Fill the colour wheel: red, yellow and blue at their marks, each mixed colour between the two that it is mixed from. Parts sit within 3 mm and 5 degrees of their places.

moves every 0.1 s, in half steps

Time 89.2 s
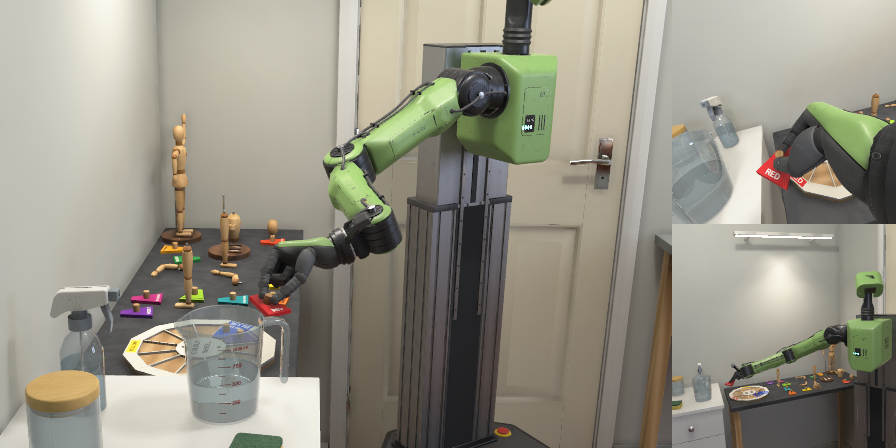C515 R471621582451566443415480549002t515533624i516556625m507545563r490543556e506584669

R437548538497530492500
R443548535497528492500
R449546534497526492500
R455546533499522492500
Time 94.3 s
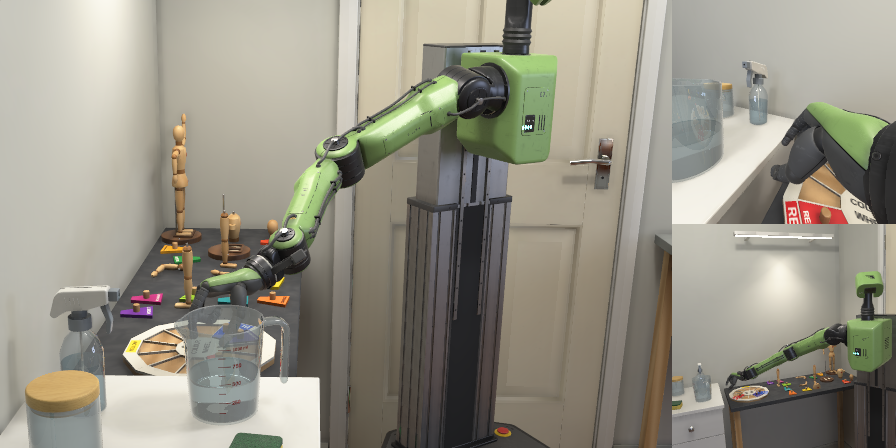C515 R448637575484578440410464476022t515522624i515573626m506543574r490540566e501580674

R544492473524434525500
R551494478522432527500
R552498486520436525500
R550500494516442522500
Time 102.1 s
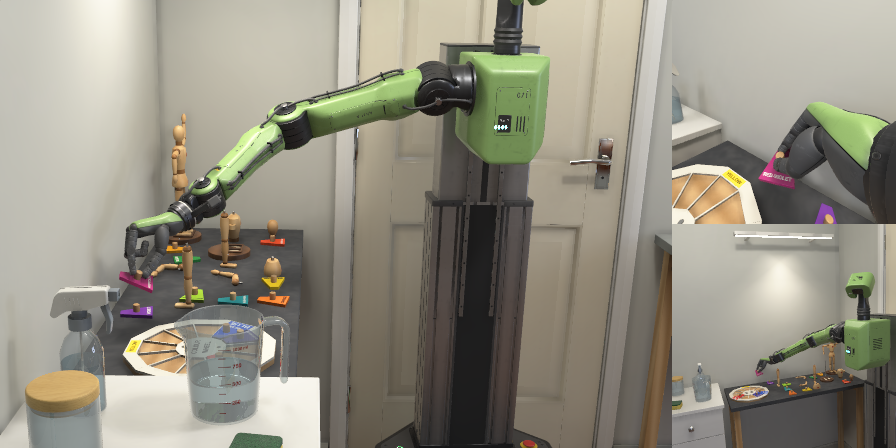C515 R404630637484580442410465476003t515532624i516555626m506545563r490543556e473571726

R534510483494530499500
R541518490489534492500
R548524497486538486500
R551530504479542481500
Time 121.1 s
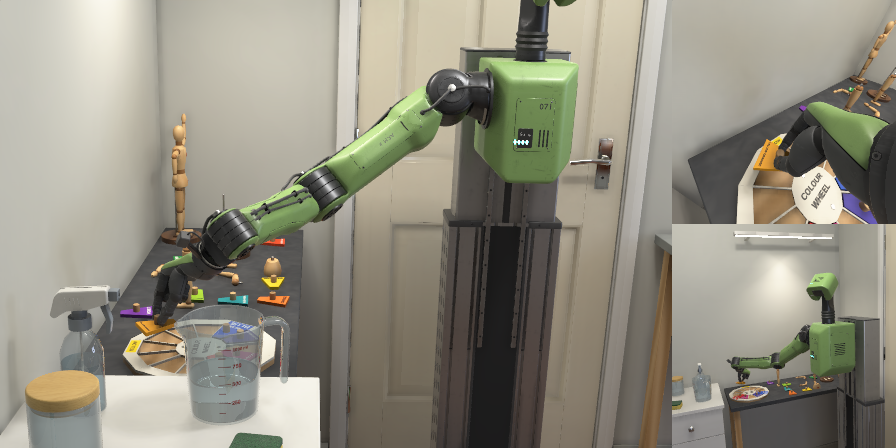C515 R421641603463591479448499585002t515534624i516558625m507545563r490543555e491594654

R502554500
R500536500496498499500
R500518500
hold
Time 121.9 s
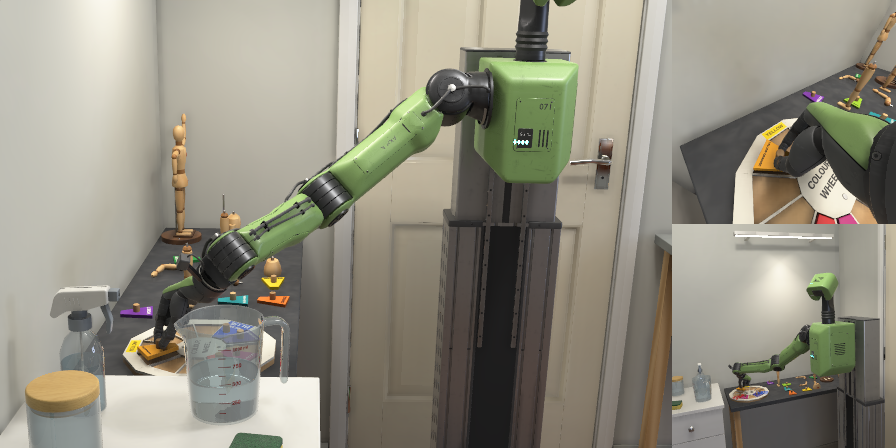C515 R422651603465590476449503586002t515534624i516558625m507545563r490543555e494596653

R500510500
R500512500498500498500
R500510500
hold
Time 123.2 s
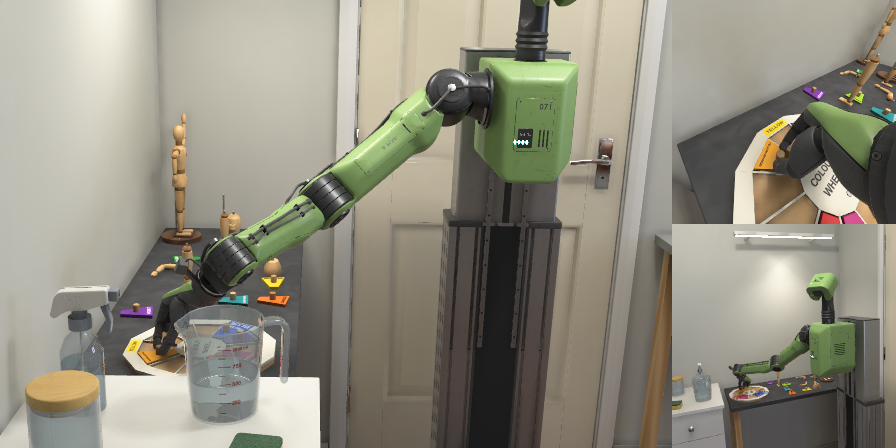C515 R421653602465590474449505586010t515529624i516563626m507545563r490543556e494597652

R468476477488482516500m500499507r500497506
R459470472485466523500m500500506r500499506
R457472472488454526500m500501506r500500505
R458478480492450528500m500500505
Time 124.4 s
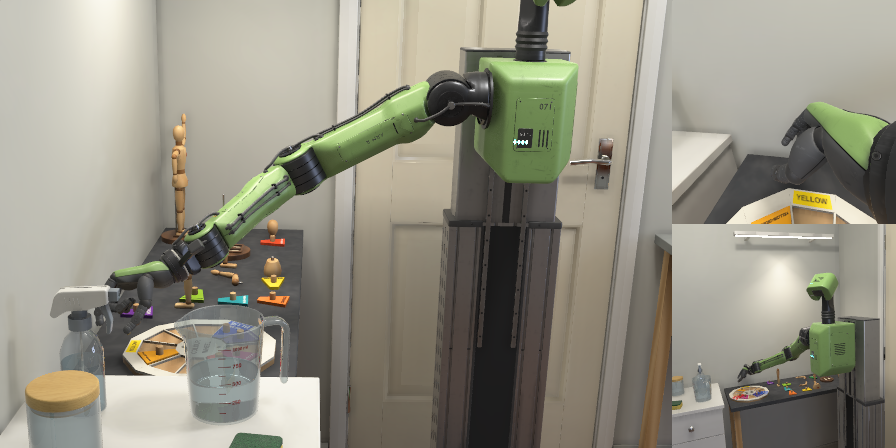C515 R401642601477575438403475506021t515521624i515572626m506543574r490540566e480586682

R495490533511456506500
R500492538512458502500
R503494544512460500500
R507496547514462496500
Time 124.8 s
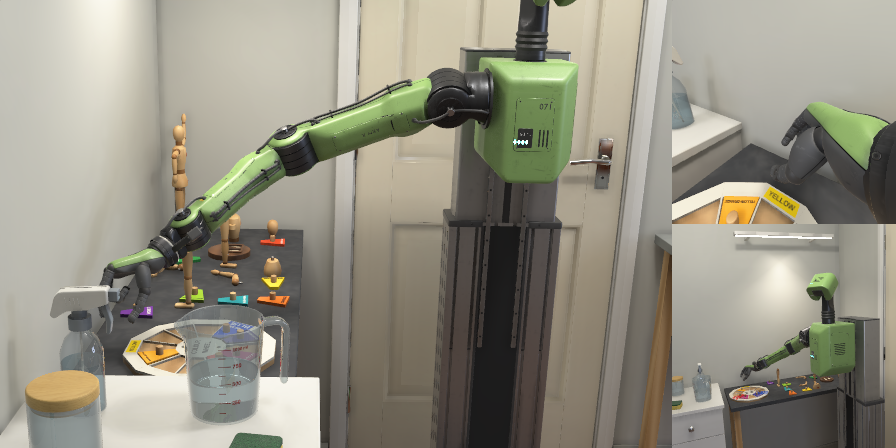C515 R401641609494580441408473472021t515521624i515572626m506543574r490540566e476577687

R511496555513464494500
R512496565514468488500
R512498577514472484500
R509504594513480478500
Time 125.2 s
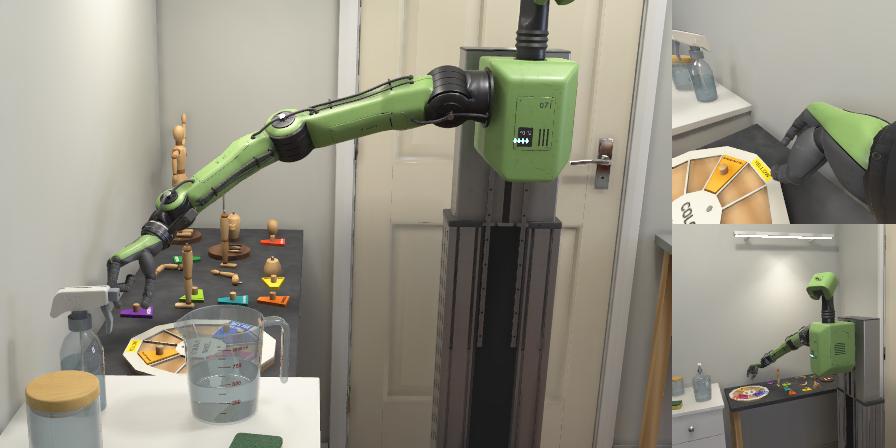C515 R404640624514586451416484448022t515521624i515572626m506543574r490540566e474570689

R504508607510492474500
R496516616508510474500
R486522620505526477500
R477526611498538486500
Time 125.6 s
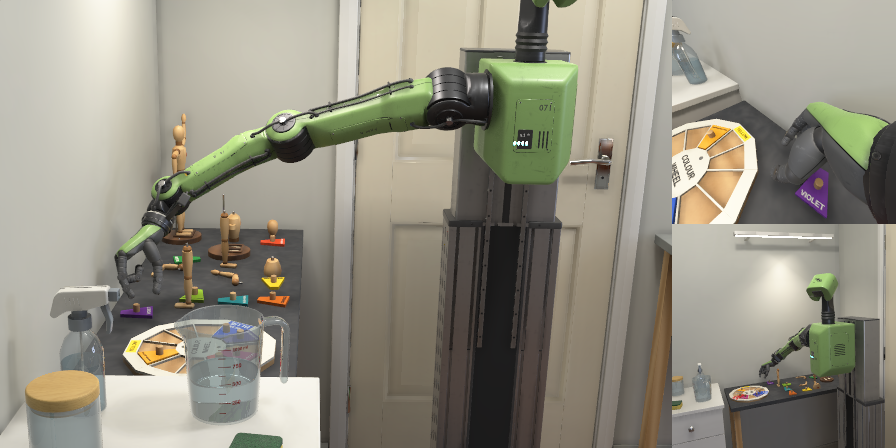C515 R403644649527584454412503453021t515521624i515572626m506543574r490540566e475572694

R468528594495544493500
R468524566496540499500
R470516541496530503500
R483506519498516502500
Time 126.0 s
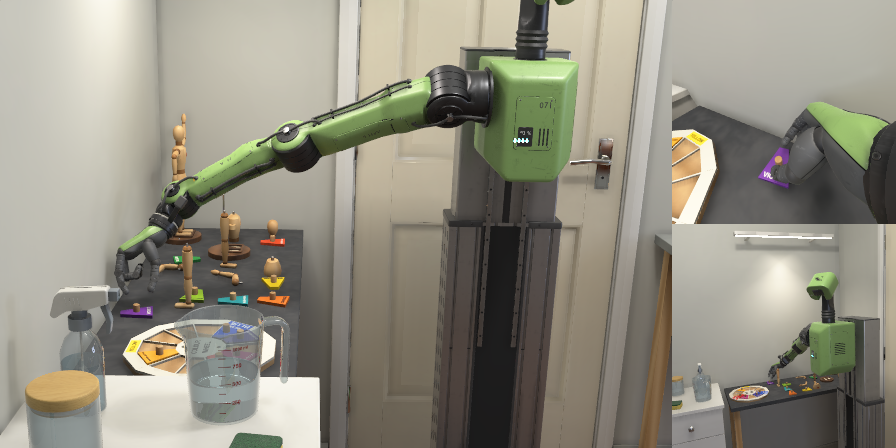C515 R396648664515582444402504480021t515521624i515572626m506543574r490540566e478578697

R495502505
hold
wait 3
R500500498
hold
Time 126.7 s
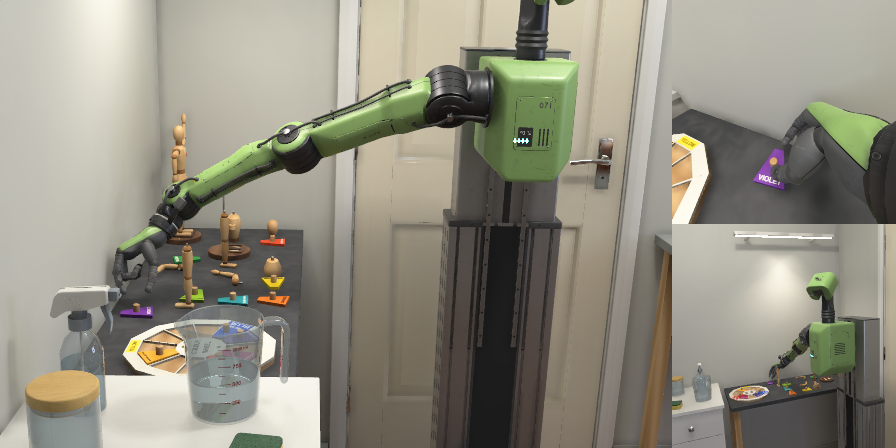C515 R395649665513582444402503482021t515521624i515572626m506543574r490540566e478578697

hold
hold
R501512494500502502500t500505500i500495500
R502524488500504502500
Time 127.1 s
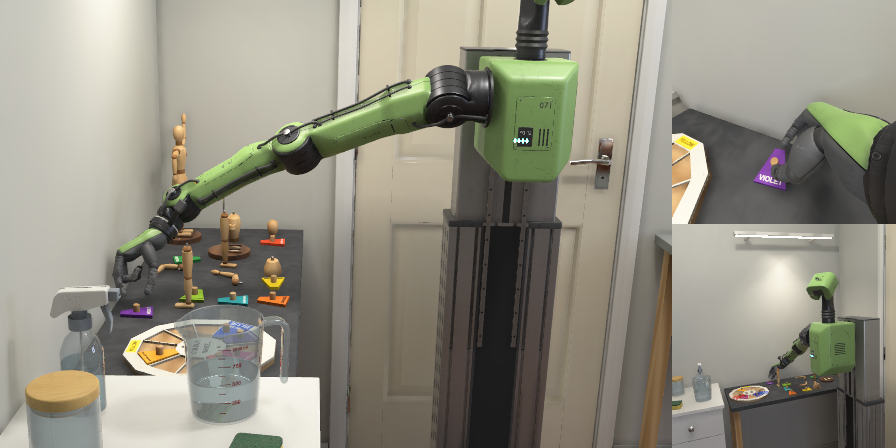C515 R396650664512582444401502483018t515524624i515570626m506543574r490540566e478578697

R504530485501506504500t500505500i500494500
R502528488501506504500t500504500i500494500
R502522490501506504500t500504500i500494500
R503516491501504504500t500504500i500494500
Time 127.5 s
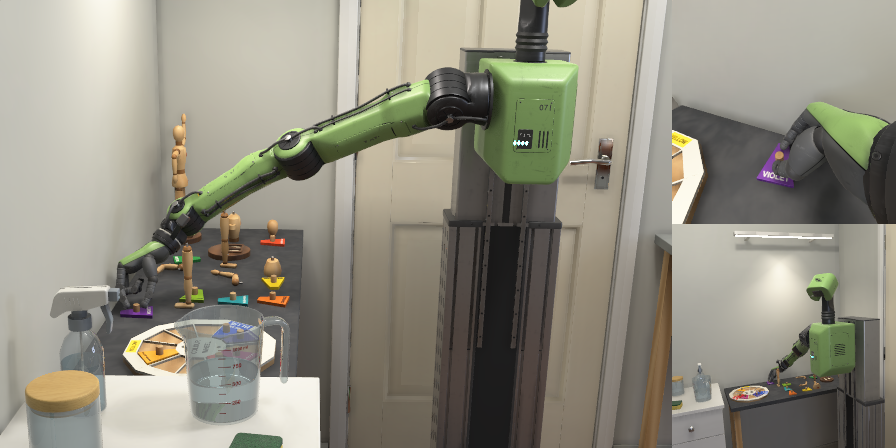C515 R396656661507583444401500487009t515529624i516563626m506543574r490540566e479582697

Rt500504500i500494500
R502502500t500504500i501494500
Rt500504500i501494500
Rt499505500i500496500
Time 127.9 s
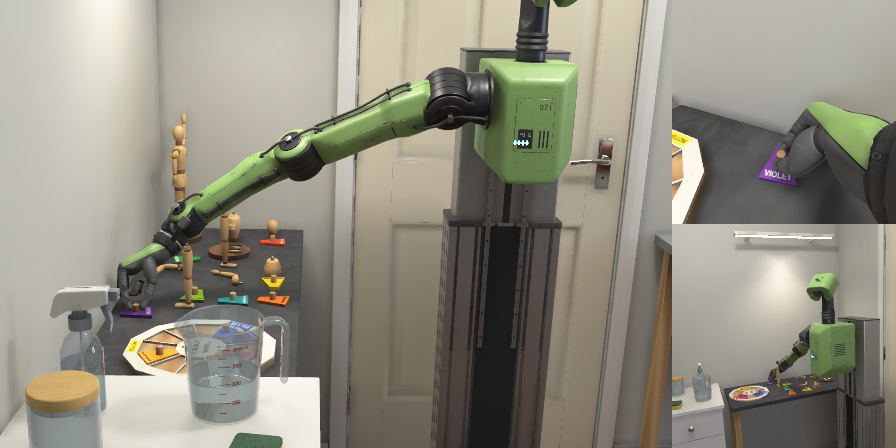C515 R396657661507583444401499487004t516532625i516558627m506543574r490540566e479582697

Rt499503499i500495498
Rt500507497i501490496m500500498r500500499
R502498498500498500500t501512496i503486495m501500497r500500497
R510482488501488496500t501513496
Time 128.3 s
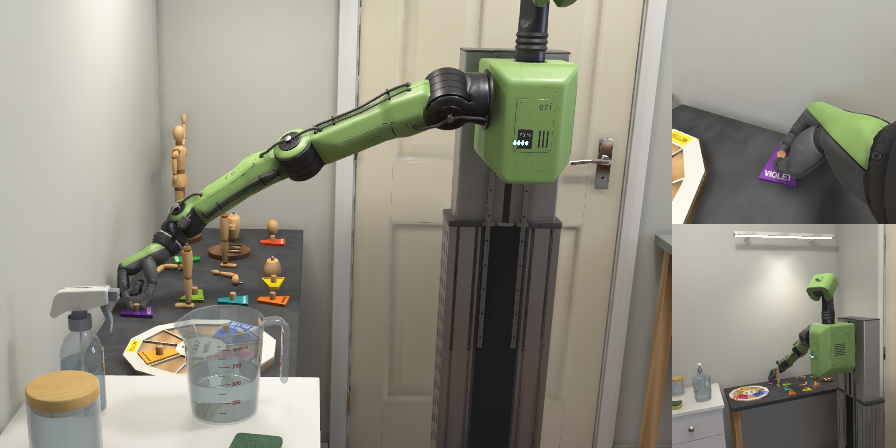C515 R396656661508583444401500486002t515533624i517556626m506543572r490540564e479582697

R520460475500478490500t501511497i502489496m500500497r500500497
R529442451499472482500t500507498i500493497m500500497r500500497
R535436428499472478500t501506499i500495498m500500497
R532448408501480484500m500500497r500500497
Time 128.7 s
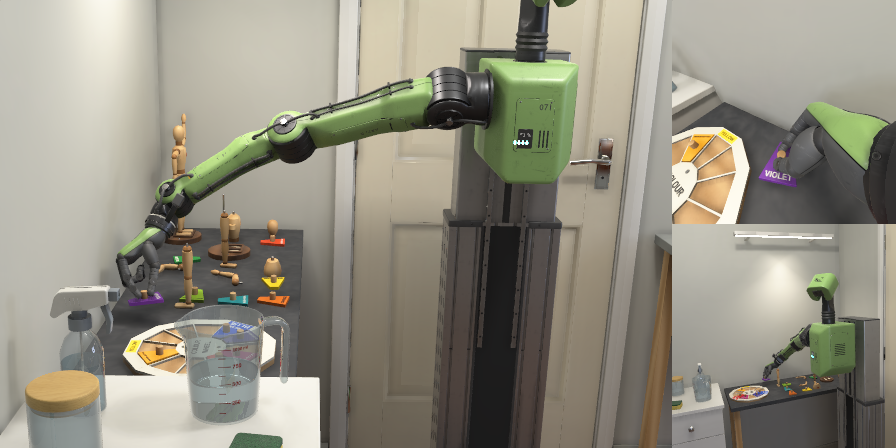C515 R403644648529580448407513467003t515532624i516557626m506543569r490540561e475572695

R525464399503492491500m500500497r500501498
R519482398500502498500
R515492403499508504500m500501499r500501499
R515498413497512509500
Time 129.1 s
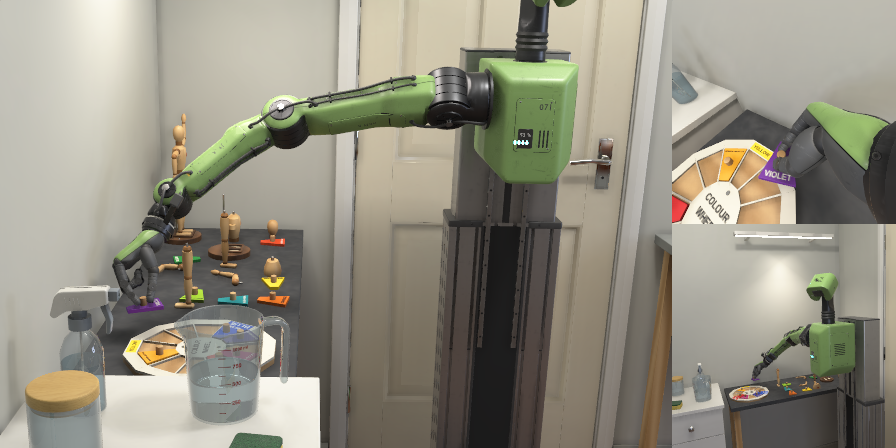C515 R407641626528580448406513469003t516532625i516557626m506544566r490542558e472563688

R516500421498516512500
R519500428496518515500
R523500438497518517500
R526498447497516517500
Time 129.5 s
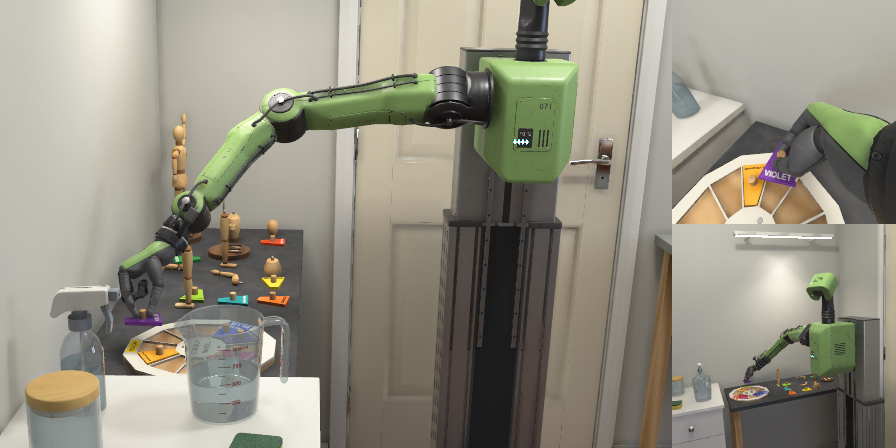C515 R411641611512581443402501481003t516532625i516557626m506544566r490542558e472559684

R529496453497516517500
R534494460496518515500
R539492468496518515500
R543492477497516517500
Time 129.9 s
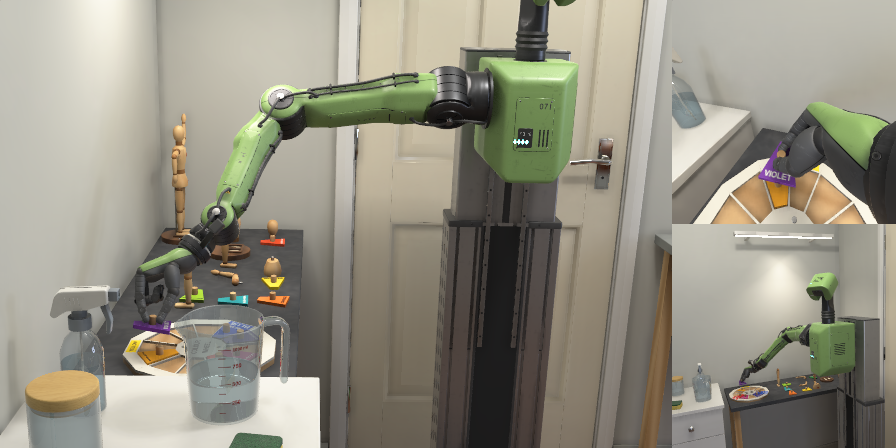C515 R419640603495580441401489494003t516532625i516557626m506544566r490542558e472557682

R548492484498514514500
R553492492500514512500
R558492497500514512500
R566496506502512510500
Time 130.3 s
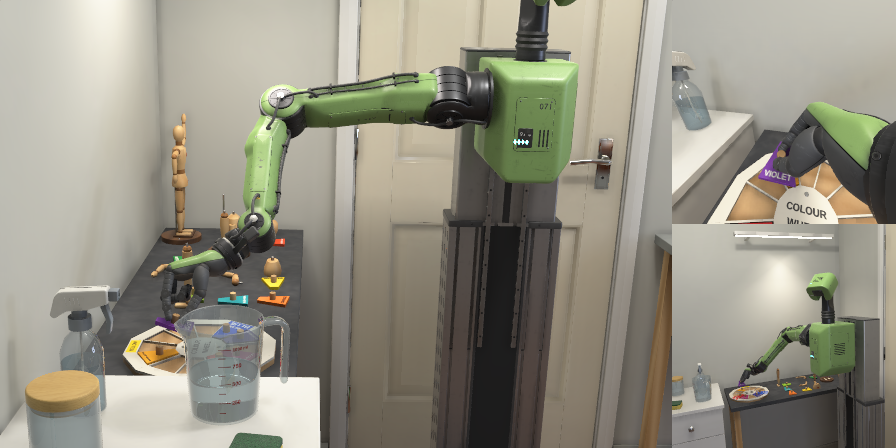C515 R430638602481579442402480504003t516532625i516557626m506544566r490542558e472557682

R571500515503508508500
R577510525507504503500t501507498
R584522531510500498500t501508497i501492497m500500499
R581538538511494490500t501510497i501491497m500500498r500501499e501502504
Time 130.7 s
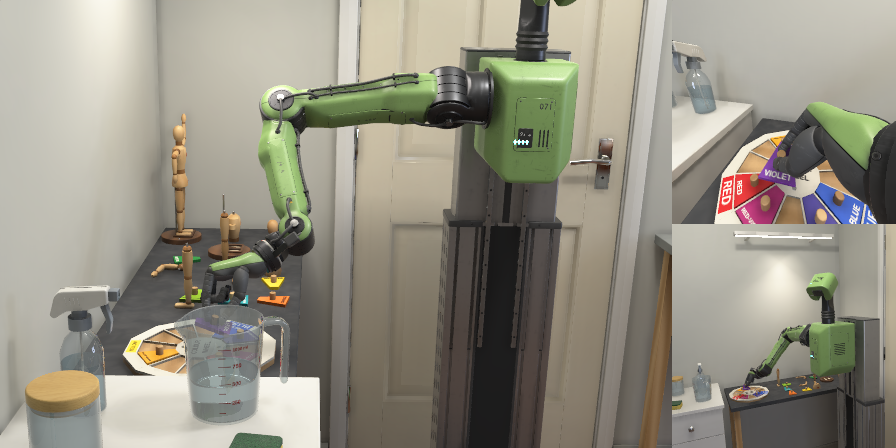C515 R448642608479582446402479505003t516533624i516557625m506545566r490542558e472557683

R571548540512490484500t501511497i501490497m500500497r500501498
R552546532509488482500t501512496i502489496
R532536523508490485500t501510497i502490497e501500504
R516522512505494491500t501511497i502488496e500508512
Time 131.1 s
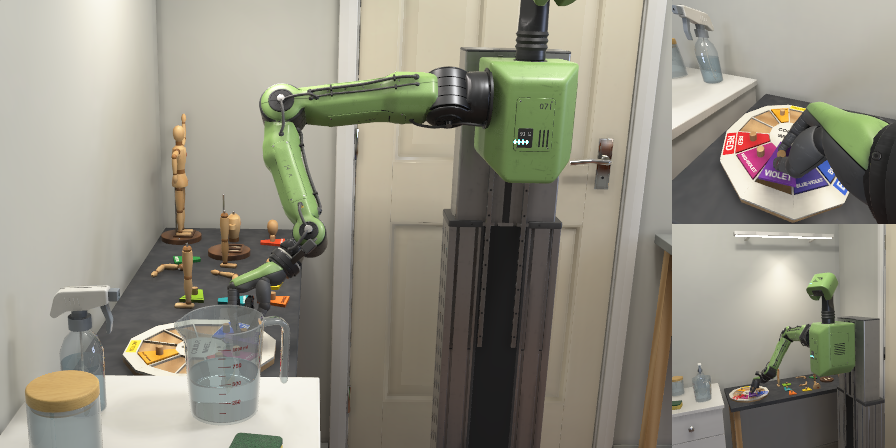C515 R458650614492587451401490497002t516533624i516557626m507545563r490543556e471556683

Rt501507498i501493498
Rt500505498i500494498m500500501
Rr500500501
Rm500500502r500500502
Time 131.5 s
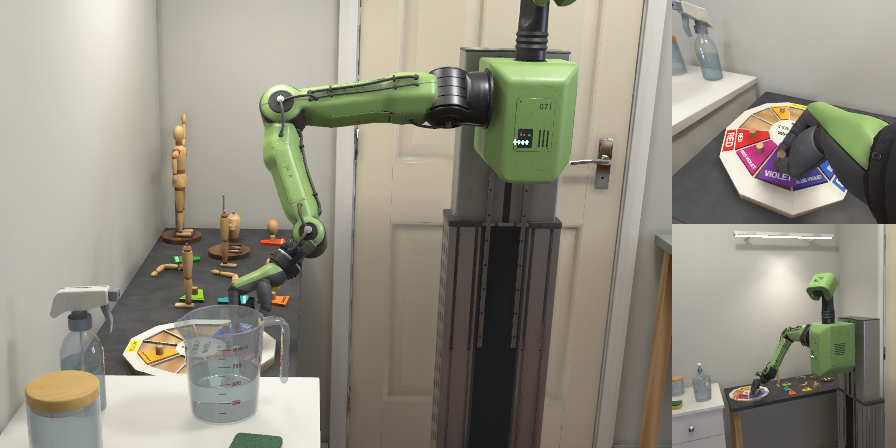C515 R458651614493587451401490497003t515532624i516556626m507544564r490543557e472557683

R498504502t501507499
R498506502500500498500
R498506498495502493500
R497506496490506489500
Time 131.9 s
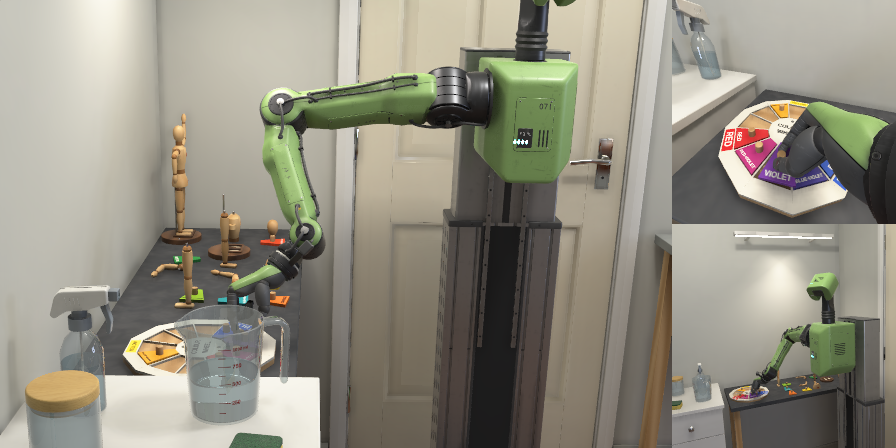C515 R458652614495586449400494498003t516533624i516557626m507545565r490543558e472559686

R497508496488510490500
R499508496488510490500
R500508498493506493500
R500508498
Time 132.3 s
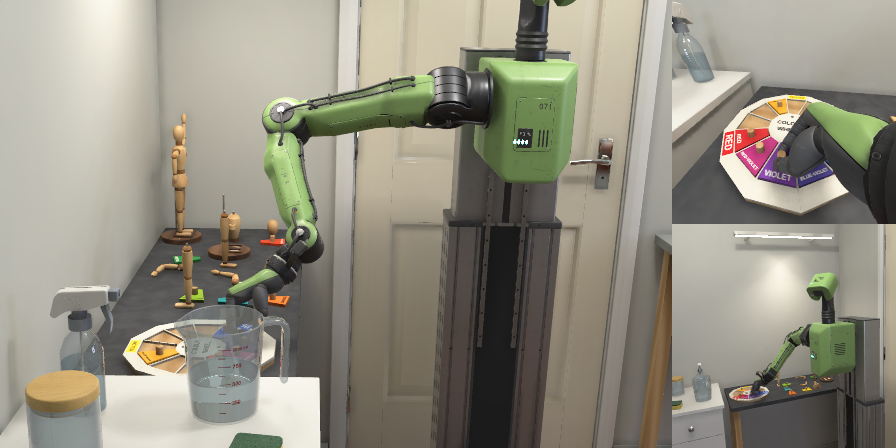C515 R457654613498583444400500504003t516533624i516557626m507545565r490543558e473564691

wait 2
Rt500506498i501494498r500499500
hold
Rt500505499i501495499
R500502500t500502500i500498500r500501500
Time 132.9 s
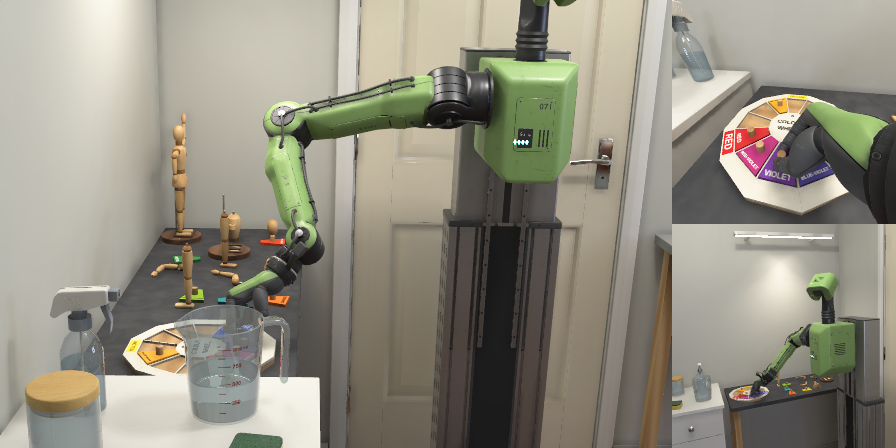C515 R458654613497583444400500504003t516533624i516557626m507545565r490542558e474567692

Rt500499500i500501500
Rt500498500i500502500
R500500500t500496500i500503500
R500498500t500495500i499505500
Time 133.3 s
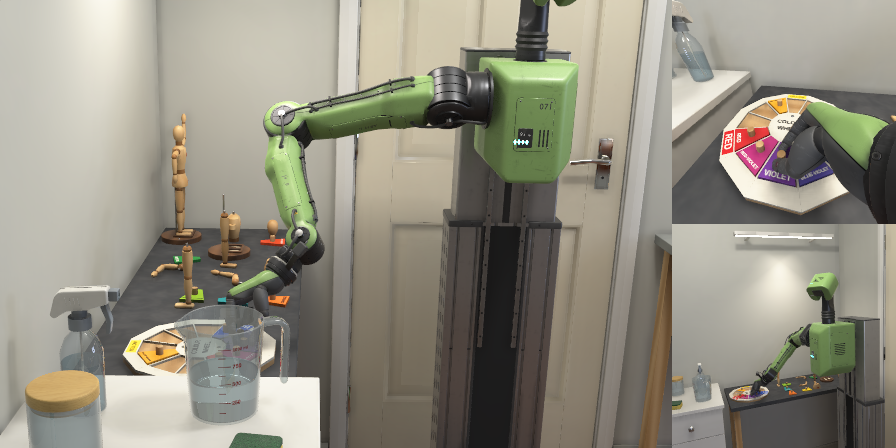C515 R458654613497583444400500504007t516530624i516559626m507545565r490543558e474567692

R502496500500500502500t499487500i499514499m500499503r500498503
R508488499505496509500t499490500m500499505r500499505
R512478498510494515500t499495500m500501504r500499505
R506468501505506517500m500501504r500499504
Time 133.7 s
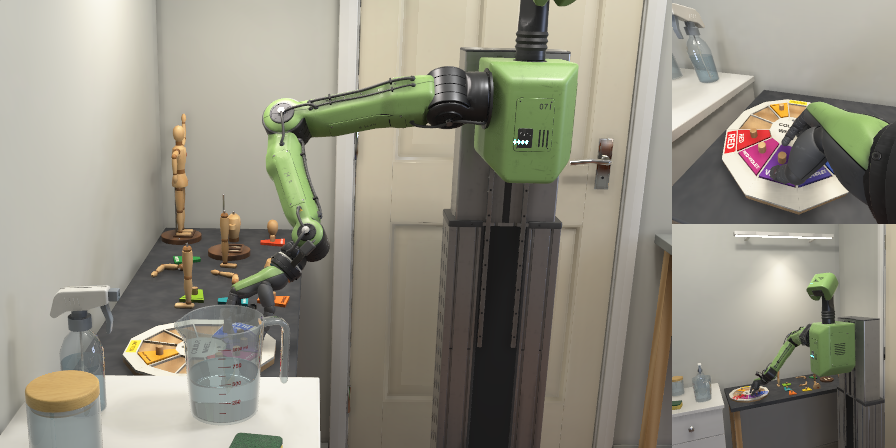C515 R459651613492585448400492502023t515520625i515572625m507544570r490541563e473565691

R497462507499524518500t500501500m500500504r500499503
R492464515492538513500t500501500
R492472524487548508500
R498480525484552502500i500499500
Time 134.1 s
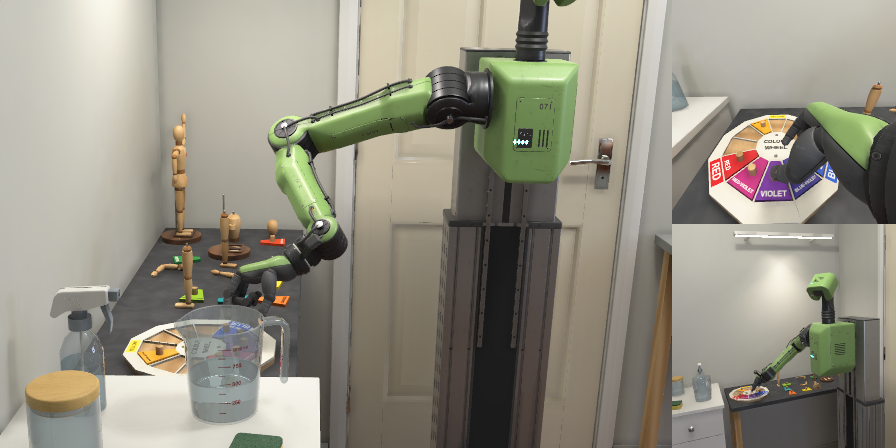C515 R457644617469580449407485533022t515521625i515573625m507544574r490540566e476575695

R506488525484550499500
R514496524487546496500m500500501
R519502519489540494500
R520504513491530493500
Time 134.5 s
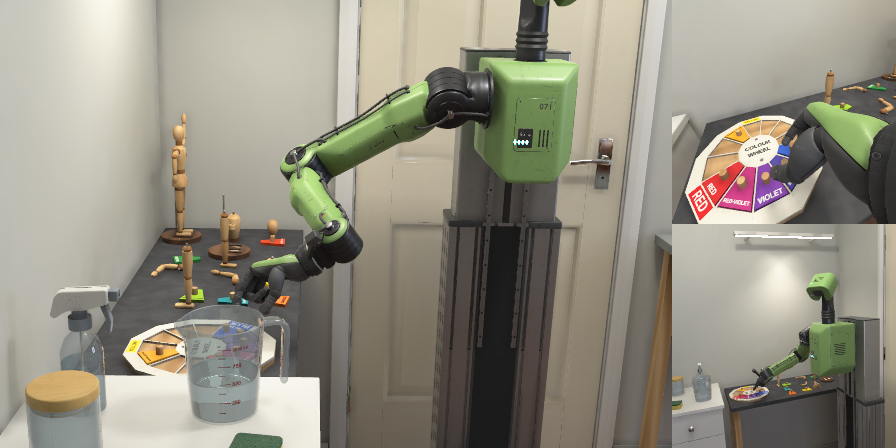C515 R459644622456577454422493562022t515521625i515572625m507544574r490540566e483590696

R515502508495520497500
R509500505498510498500
R502500502
hold
hold
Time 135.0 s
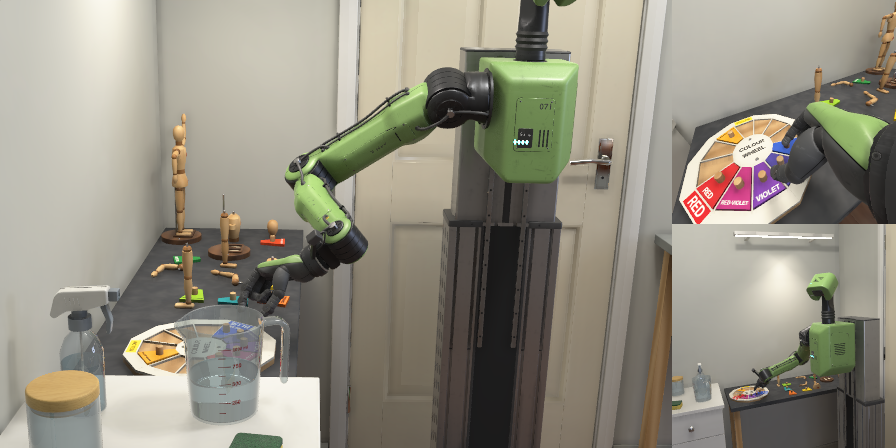C515 R461644623454576455426495567022t515521625i515572625m507544574r490540566e486594696

R500498500
R500488500e500488500
R500472500e500472500
R500458500e500460500
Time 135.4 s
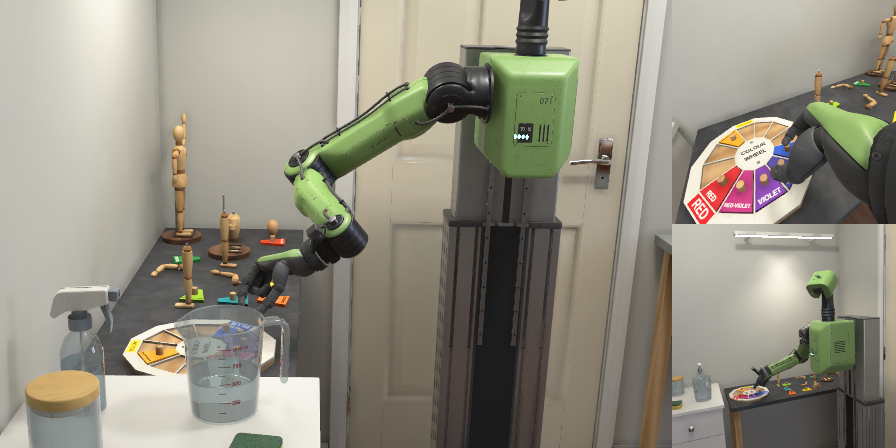C515 R461640623454576455426495567022t515521625i515572625m507544574r490540566e486591696

R500450500e498454498
R500444500e498452498
R500448500e498452498
R498454502e500456500
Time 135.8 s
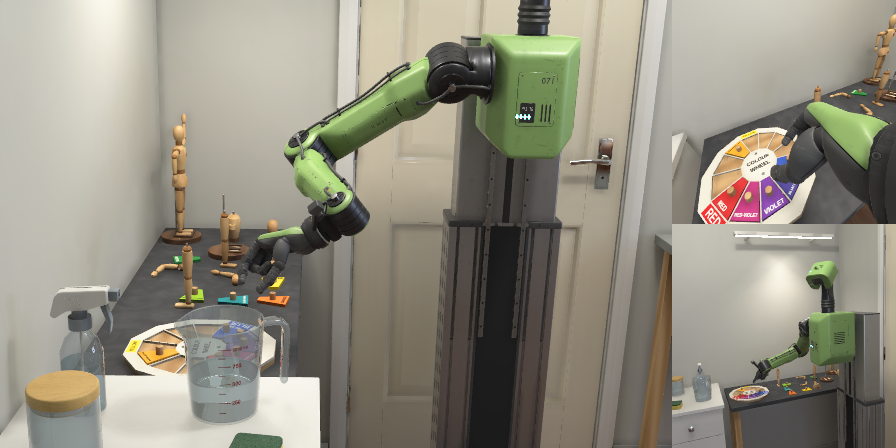C515 R461628623453576455426494567022t515521625i515572625m507544574r490540566e485581695

R498456502e500456500
R500454500e500456500
R500452500e500456500
R500454500e500456500
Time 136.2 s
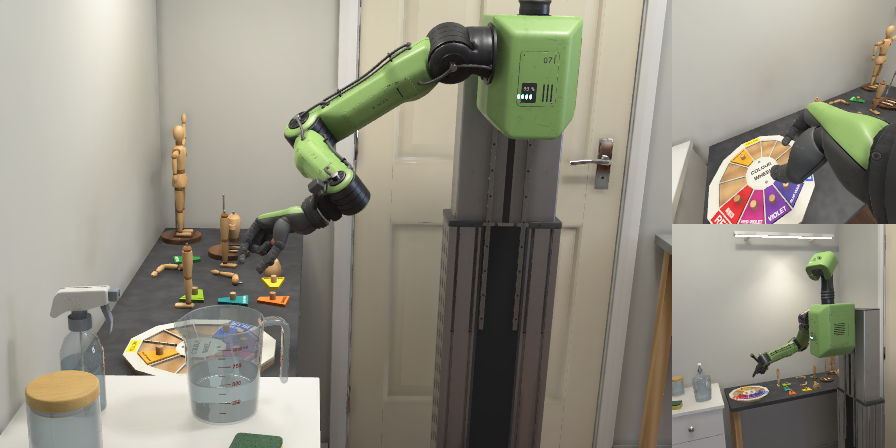C515 R461618623453576455426494567022t515521625i515572625m507544574r490540566e485571696

R498454502e500456500
R498460502e500458502
R500472500e502464502
R500486500e502482502
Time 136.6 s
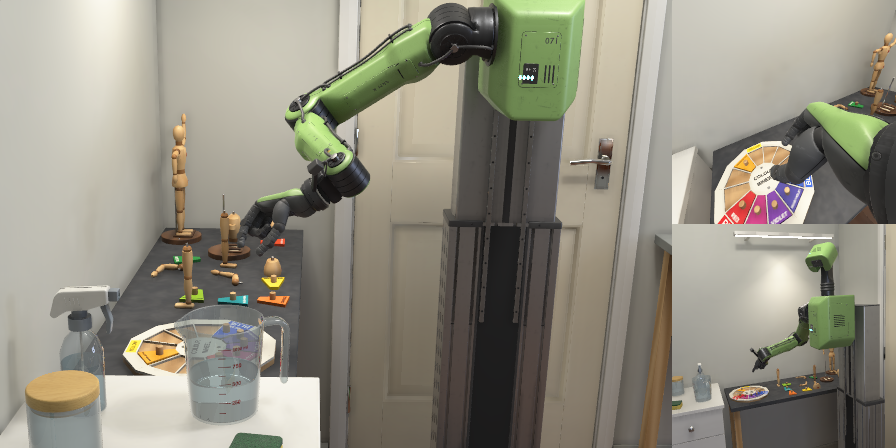C515 R461611623454576455426495567022t515521625i515572625m507544574r490540566e486562696

hold
hold
hold
hold
B500500498
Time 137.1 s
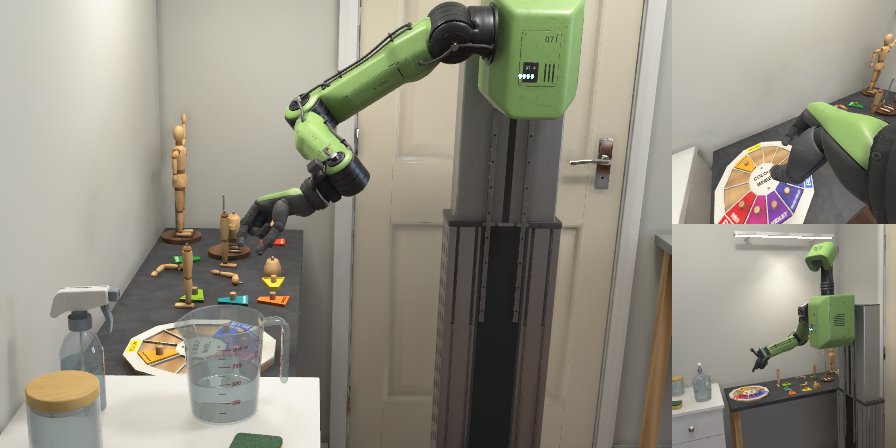C515 R461611623454576455426495567022t515521625i515572625m507544574r490540566e486561696

B500500488
B500500471
R500500502 B500500454
R499500504 B500500442
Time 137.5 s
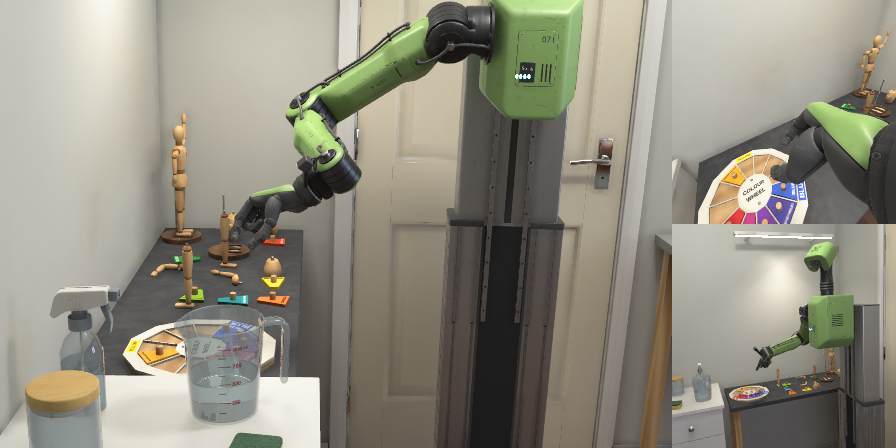C515 R455611633450576459432494573022t515521625i515572625m507544574r490540566e486561705

B500500436
R500500502 B500500436
B500500441
B500500450
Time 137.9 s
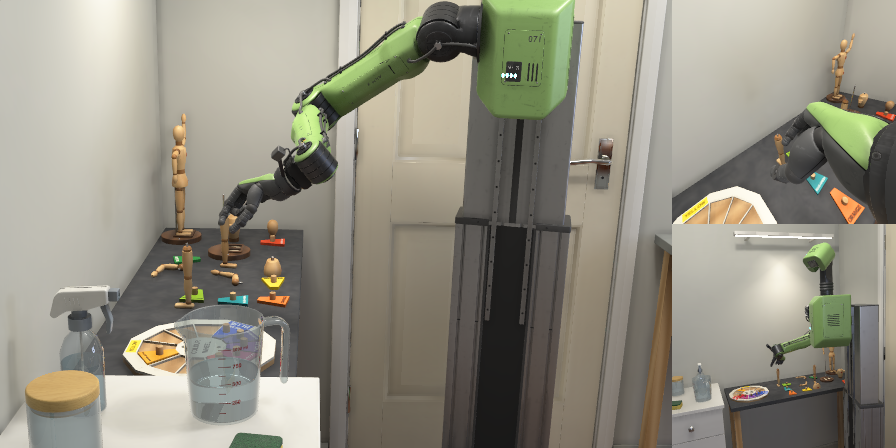C515 R445611663443576469447495585022t515521625i515572625m507544574r490540566e488561726

B500500464
R502498498 B500500481
hold
R501498496
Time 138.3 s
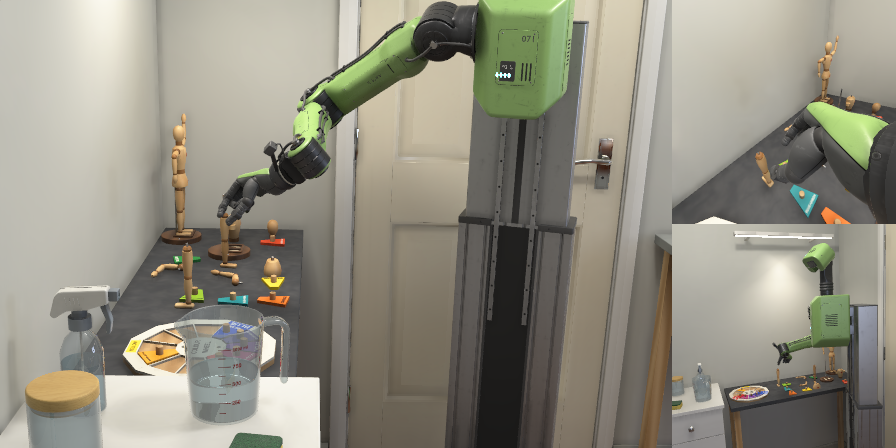C515 R443611674441576473453495588022t515521625i515572625m507544574r490540566e490561734

hold
hold
hold
R501518506499510496500
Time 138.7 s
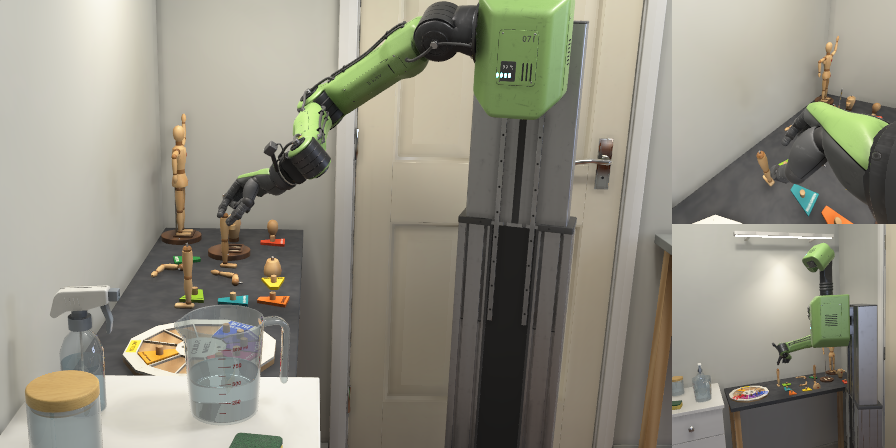C515 R443611673441576473453495588022t515521625i515572625m507544574r490540566e490561734

R500538510499520492500
R500556514498528490500
R503568518498534488500
R509574517500536486500
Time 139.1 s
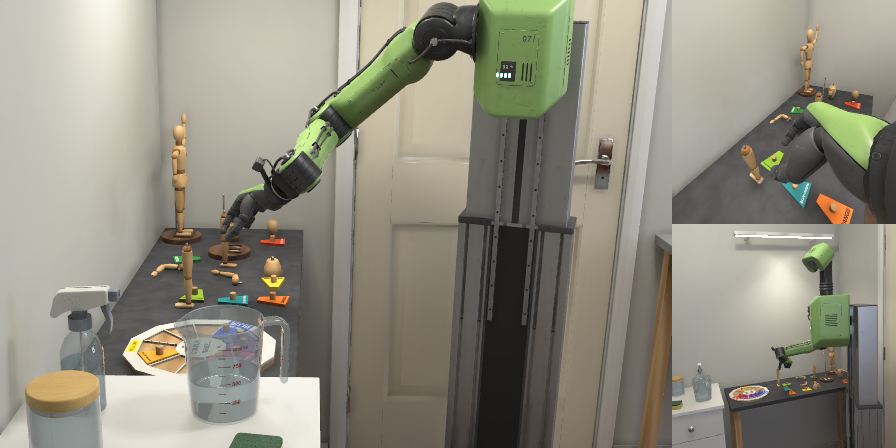C515 R443622677443581484471499596022t515521625i515572625m507544574r490540566e497572728

R512572514502534486500
R514570512504530485500
R514566510504526485500
R513560508504522487500
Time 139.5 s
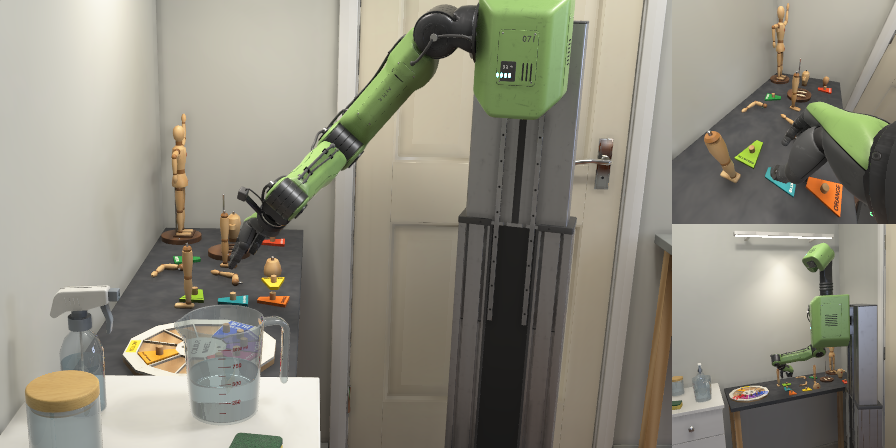C515 R446638680451587499494499600022t515521625i515572625m507544574r490540566e503581718

R513552504502516490500
R510540502501510492500
R506528501501506494500
R504514499
